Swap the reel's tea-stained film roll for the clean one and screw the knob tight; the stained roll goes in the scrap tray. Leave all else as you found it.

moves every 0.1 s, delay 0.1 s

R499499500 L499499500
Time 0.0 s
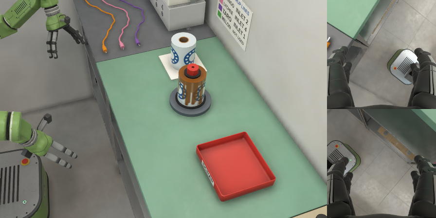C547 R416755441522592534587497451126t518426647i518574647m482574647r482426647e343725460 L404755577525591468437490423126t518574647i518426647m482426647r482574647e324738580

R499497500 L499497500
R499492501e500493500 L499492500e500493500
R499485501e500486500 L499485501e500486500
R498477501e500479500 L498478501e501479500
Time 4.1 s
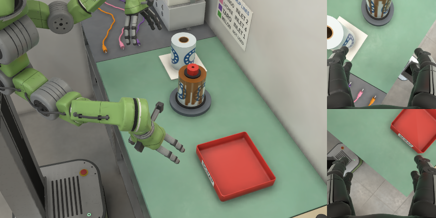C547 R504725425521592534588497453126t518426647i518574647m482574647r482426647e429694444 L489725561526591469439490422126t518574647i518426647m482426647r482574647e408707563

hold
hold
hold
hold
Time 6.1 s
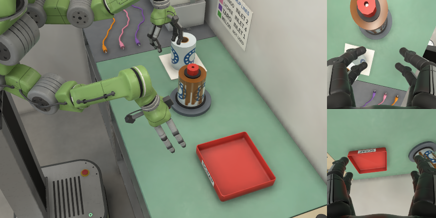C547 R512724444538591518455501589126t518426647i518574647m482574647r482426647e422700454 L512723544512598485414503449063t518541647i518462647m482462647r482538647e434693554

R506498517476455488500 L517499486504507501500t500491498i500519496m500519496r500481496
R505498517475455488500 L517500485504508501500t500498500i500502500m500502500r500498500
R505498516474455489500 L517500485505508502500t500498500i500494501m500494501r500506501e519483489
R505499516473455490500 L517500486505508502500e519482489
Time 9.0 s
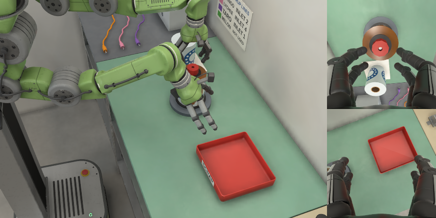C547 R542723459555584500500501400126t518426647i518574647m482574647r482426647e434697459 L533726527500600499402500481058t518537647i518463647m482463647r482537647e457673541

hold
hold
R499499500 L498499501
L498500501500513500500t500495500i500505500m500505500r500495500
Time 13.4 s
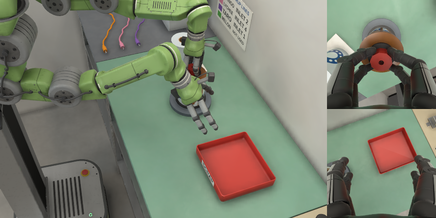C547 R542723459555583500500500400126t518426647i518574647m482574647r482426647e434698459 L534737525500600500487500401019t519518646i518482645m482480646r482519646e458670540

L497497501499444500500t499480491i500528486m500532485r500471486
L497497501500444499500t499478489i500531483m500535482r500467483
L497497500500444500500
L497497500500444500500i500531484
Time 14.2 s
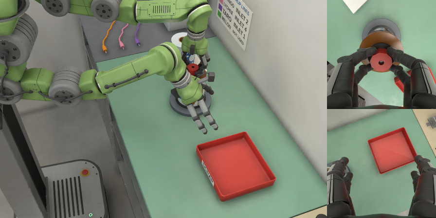C547 R542723459555583500500500400126t518426647i518574647m482574647r482426647e434697459 L534737525500600500600500490018t519517645i518483645m482480646r482519646e458679540

L498496499500445499500
L498496499500445500500
L498496499500444500500
L499496499500444500500
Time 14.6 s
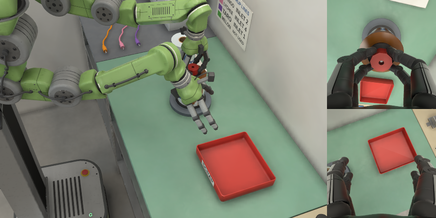C547 R542723459555583500500500400126t518426647i518574647m482574647r482426647e434697459 L534737525500600500577500564018t519517645i518483645m482480646r482519646e458682540

L499496500500444500500
L499496500500444500500
L499495500500444500500
L499495500500445499500
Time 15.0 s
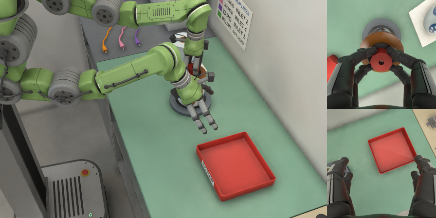C547 R542723459555583500500500400126t518426647i518574647m482574647r482426647e434697459 L534737525500600500508500600018t520517645i518483645m482480646r482519646e458683540

L499495500500445499500
L499495500500444500500
L499495501500444500500
L499495501500444500500
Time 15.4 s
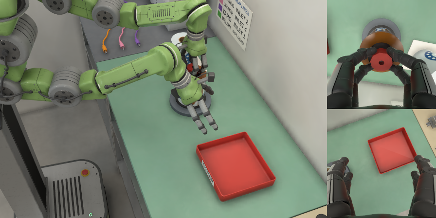C547 R542723459555583500500500400126t518426647i518574647m482574647r482426647e434697459 L534737525500600500434500575018t520517645i518483645m482480646r482519646e458684540

L499495501500444499500
L499495501500444499500
L499495501499448499500
L499495501499466500500
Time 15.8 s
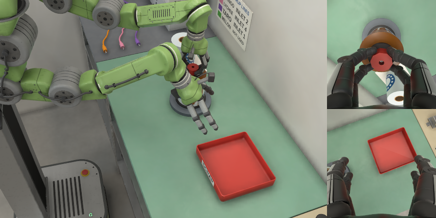C547 R542723459555583500500500400126t518426647i518574647m482574647r482426647e434697459 L534737525500600500400500508018t520517645i518483645m482480646r482519646e458685540

hold
L498495501500498499500
L498495501500500499500
hold
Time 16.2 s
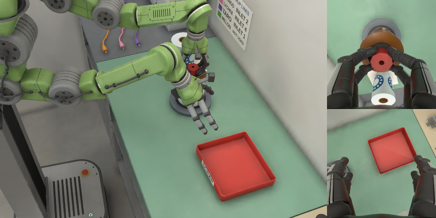C547 R542723459555584500500500400126t518426647i518574647m482574647r482426647e434697459 L534737525500600500400500495018t520517645i518483645m482480646r482519646e458685540

hold
L498496502m500533483r500467483
L498498502500501500500t499486494i500521490m500524489r500476489
L498498502500502500500t499501499i500502498m500505497r500495497
Lt499512501i500489501m500491500r500509500
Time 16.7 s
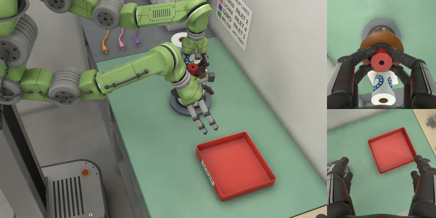C547 R542723459555583500500500400126t518426647i518574647m482574647r482426647e434697459 L534737525500600500400500496018t520517645i518483645m482480646r482520646e459684540

L498498501500503499500t499513502i500486502m500489501r500511501
L498499501500508500500t499512501i500486501m500488501r500511501
L496501501500526500500t499505501i500493501m500494501r500506501
L497500501500544500500t500501500i500498500m500499500r500502500
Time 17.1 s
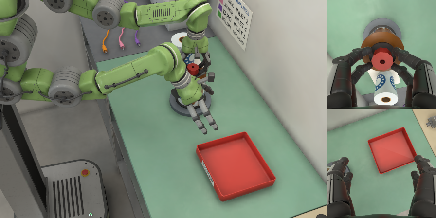C547 R542723459555583500500500400126t518426647i518574647m482574647r482426647e434697459 L535737525500600500400500505046t519531647i518470647m482470646r482530647e459684540

L497501501500554500500t500498500i500501500r500499500
L498499501500556500500
L497499501500556500500t500499500
L497499501500557500500
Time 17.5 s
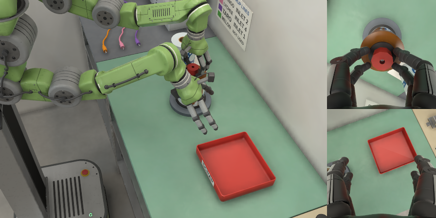C547 R542723459555583500500500400126t518426647i518574647m482574647r482426647e434698459 L535737525501600500431501573045t518530647i518469647m482470646r482530647e458684540

L497499501500557500500
L498499501501556500500
L498500501501556500500
L498499500500557500500
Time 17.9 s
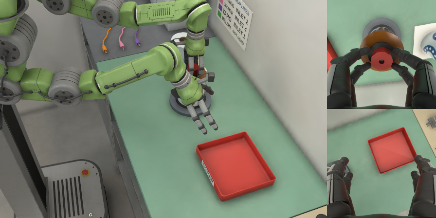C547 R542723459555583500500500400126t518426647i518574647m482574647r482426647e434697459 L534737525500600500505500600045t518530647i518470647m482470646r482530647e458683540

L498499501500556500500
L497499501500557500500
L498498501500557500500
L498498501500556500500
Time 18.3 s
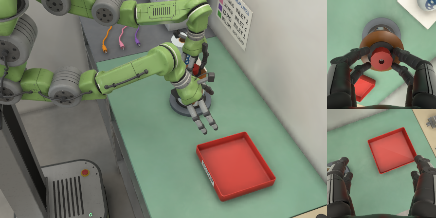C547 R542723459555583500500500400126t518426647i518574647m482574647r482426647e434697459 L534737525500600500576500565045t518530647i518470647m482470646r482530647e458681540

L498499501500556499500
L498499501500556499500
L497499501500556500500
L498498501500557500500
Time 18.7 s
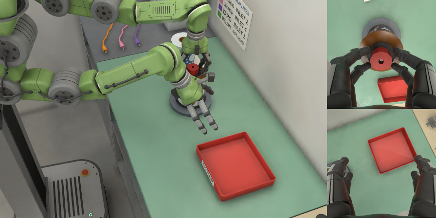C547 R542723459555583500500500400126t518426647i518574647m482574647r482426647e434697459 L534737525500600500599500490045t518530647i518470647m482470646r482530647e458678540

L498499501500557500500
L498499501500557499500
L498499501500556499500
L498499501500556500500
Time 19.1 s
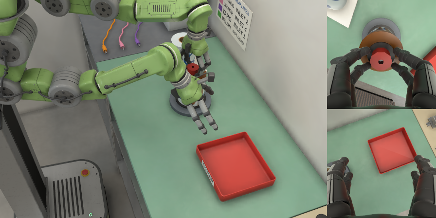C547 R542723459555583500500500400126t518426647i518574647m482574647r482426647e434698459 L534737525500600500561500421045t518530647i518470647m482470646r482530647e458676540

L498499501500557500500
L498499501500557500500
L497499501500556500500
L498498501500552499500
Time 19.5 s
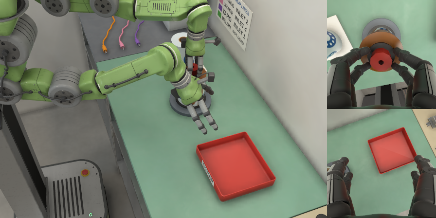C547 R542723459555583500500500400126t518426647i518574647m482574647r482426647e434697459 L534737525500600500485500401045t518530647i518470647m482470646r482530647e458671540

L498499501500534500500
L498499501500514500500
hold
L497500501
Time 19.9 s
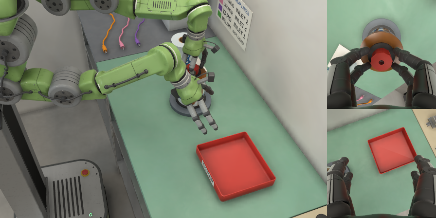C547 R542723459555583500500500400126t518426647i518574647m482574647r482426647e434697459 L534737525500600500447500415045t518530647i518470647m482470646r482530647e458669540

hold
hold
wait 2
L497499501
L496498502
